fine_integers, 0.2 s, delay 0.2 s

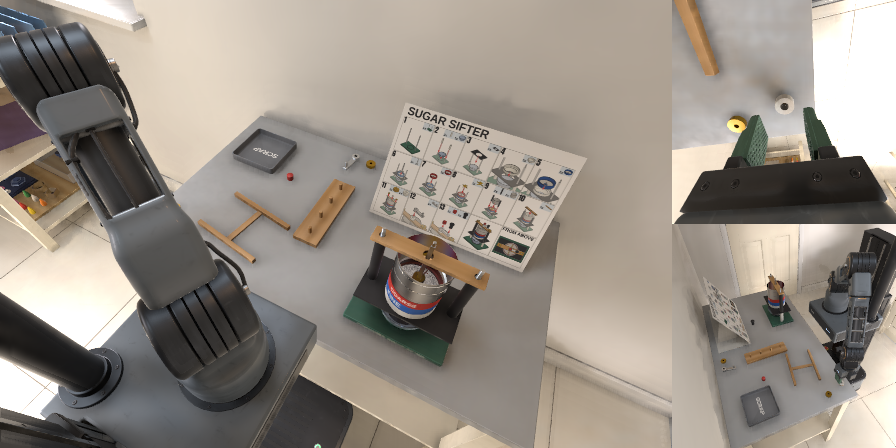R 251 394 68, 0 -1 -100, -100 0 0, 46. Base. Camera -36 -217 741, 57 25 -78, 45 -89 5
25079,39411,6815,22167,-22190,124,4617,0,0,0

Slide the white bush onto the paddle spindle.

24988,39437,3689,22241,-22256,60,4617,-1,-3,-6
